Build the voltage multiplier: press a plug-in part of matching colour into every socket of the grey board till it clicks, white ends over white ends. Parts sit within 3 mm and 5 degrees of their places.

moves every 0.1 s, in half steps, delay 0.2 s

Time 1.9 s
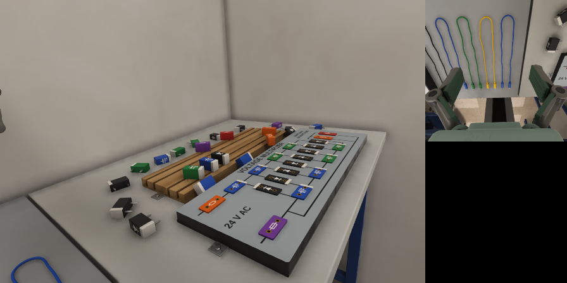C517 R425512307500600500563500577096e444462292

hold
R500496500
R500482500e500482500
R500466500e500466500
R500448500e500448500
R500438500e500438500
R500438500e500438500
R500440500e497442499
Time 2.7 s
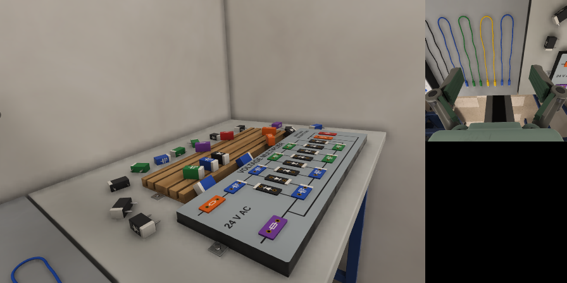C517 R425508307500600500563500577096e444456292

R500446500e500446500
R500448500e500448500
R500454500e500454500
R500468500e500466500
hold
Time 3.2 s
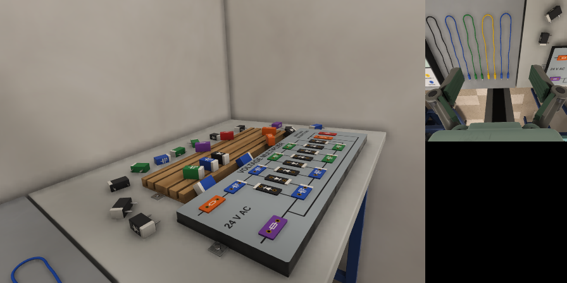C517 R425495307500600500563500577096e444443292

hold
hold
hold
R513504506
R530512517501500497460
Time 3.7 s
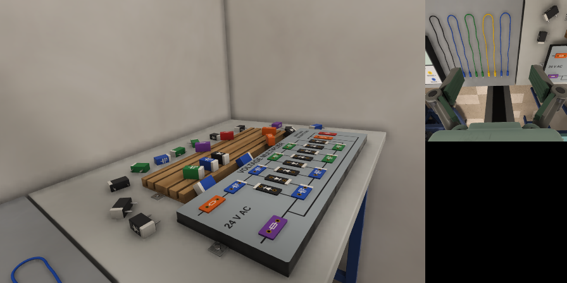C517 R425490307500600500563500577096e444439292

R559526533502496492500
R588540548503490486500
R612550561503482482500
R626556567503478479500
R631558571501474476500
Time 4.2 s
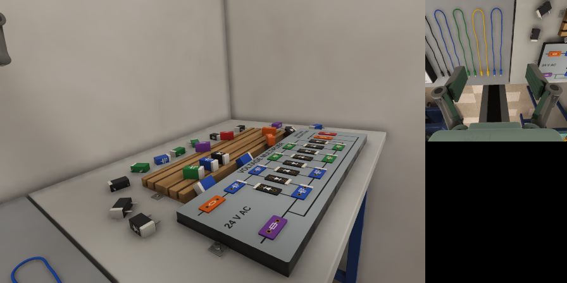C517 R432493311503600501562498578088e450443295

R632558573499472472500
R632558573496470472500
R632558573493470471500
R632560573489472471500
R631560571485472469500
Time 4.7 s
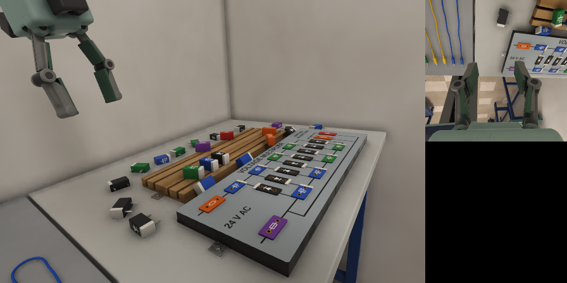C517 R462507327521598503544488589056e466455306

R629558572482474471500
R628558570480476472500
R618554567481482477500
R604548559481486481500
R576534544487492487500
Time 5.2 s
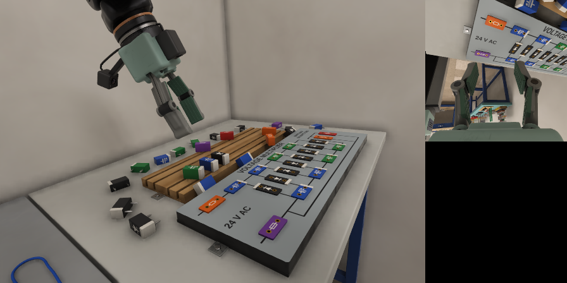C517 R491520343541591498522492597056e480469322

R552522529491498494500
R526510514
R512504507499500498500
hold
hold
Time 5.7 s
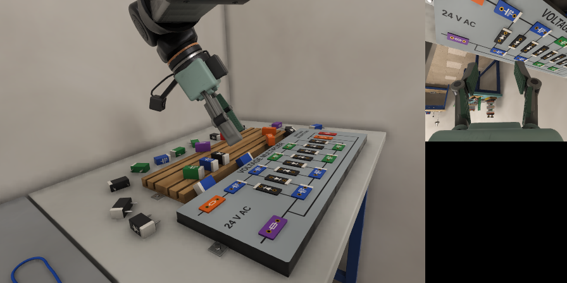C517 R507527352549587492516500599056e489477334

hold
R498490501503502501500
R492480505506506506500
R471486518515520519500
R449504532523536533500
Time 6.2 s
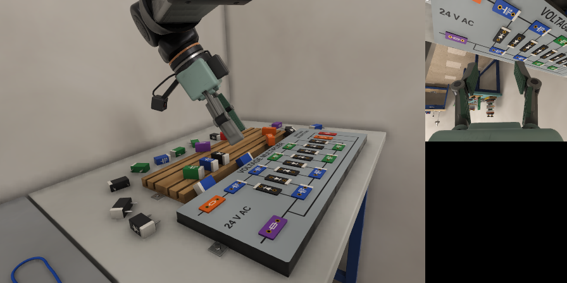C517 R507526353549587492517499599056e489477334

R432532546524552542500
R425554550519560545500
R433570547510556538500
R445574537505548530500
R467564523500530519500
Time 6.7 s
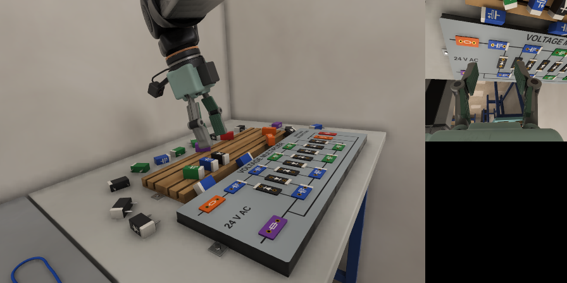C517 R497530359526596495544493590056e491475339

R485546510499516510500
R497526502
hold
hold
hold
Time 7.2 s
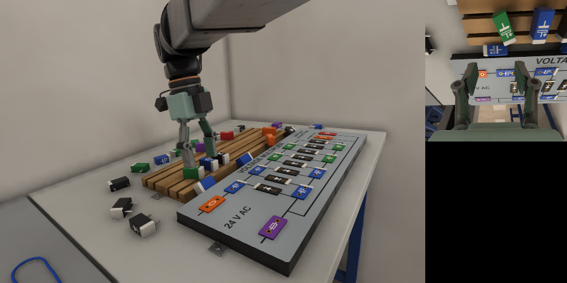C517 R490542364511599492564499577056e492484346

R502516499
R502534496498498501500
R504554495
R504564495
R503556498
R503540498
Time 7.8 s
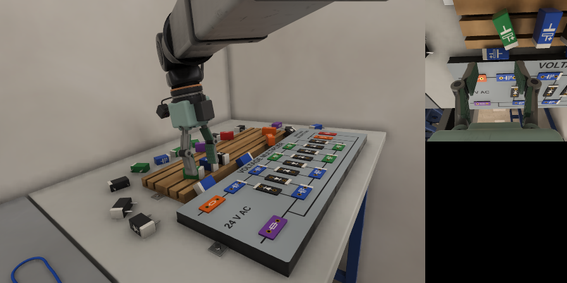C517 R490546364511599491563500577056e493489346

R502522499
hold
hold
hold
R500500500500500500474
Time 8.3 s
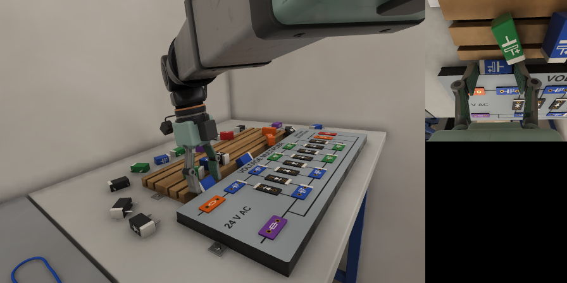C517 R491556364510599491563500578056e493496345

hold
hold
hold
hold
hold
hold
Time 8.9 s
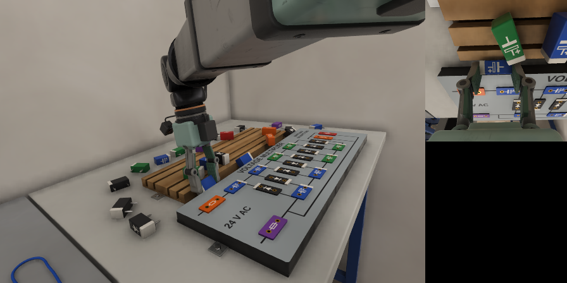C517 R491556364510599491563500578045e493496345

hold
R500488500
R500474500
R503446498503500501500
R508426497506508501500
R516424495508540495500
R522440493510576489500
R523462495509602485500
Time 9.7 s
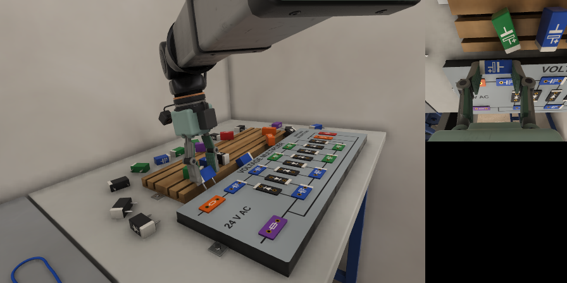C517 R491548363510599493564499577045e494489344

R523476495510614482500
R518484495510618479500
R517488496511620476500
R517492496514618474500
R517494496516618473500
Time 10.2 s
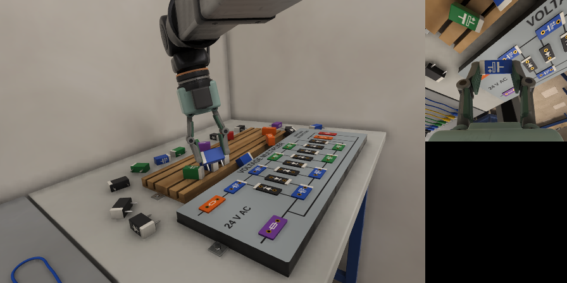C517 R496539362515598491598486516045e495481344

R516496495518618472500
R514496496519618471500
R514498496520616468500
R515500498522616467500
R515502498523614466500
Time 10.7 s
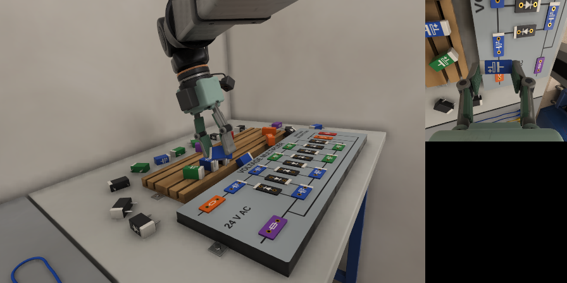C517 R499537361524596485568472432045e494482346

R515504498526614462500
R514508496526612459500
R514514496526608459500
R514528496523592462500
R512542497516572469500
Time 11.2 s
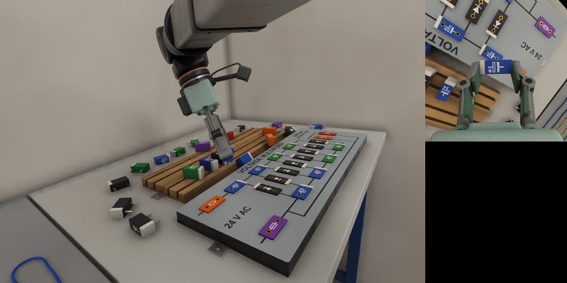C517 R503538360533592476484481403045e492484350

R509548499509544480500
R503542501
R502526499
R500512500
hold
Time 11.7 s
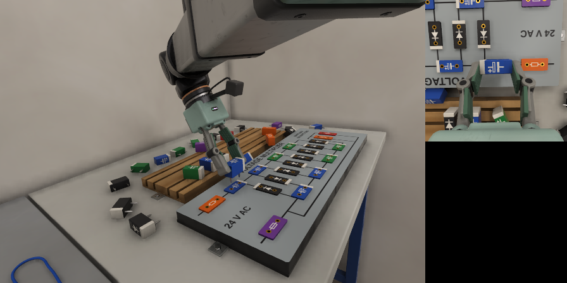C517 R505545360538587469438499422045e491493354

hold
hold
R500502500
R498506501503502501500
R498510501
R500516500
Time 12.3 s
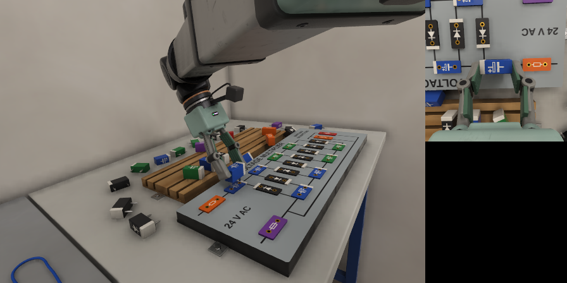C517 R505548360538587469437500422045e492495354

R501520497
R501526497
R503532498501500502500
R505534497
R505530497
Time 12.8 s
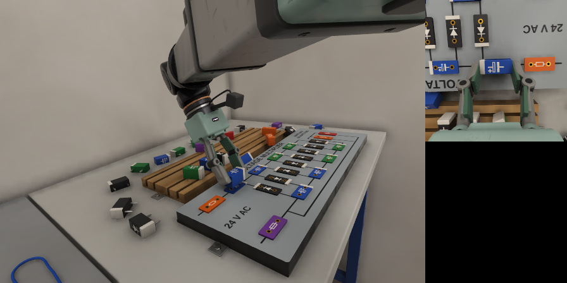C517 R505551360538588470437501423045e491497354

R505526497
R503510498
R500500500500502500500
R500498500
hold
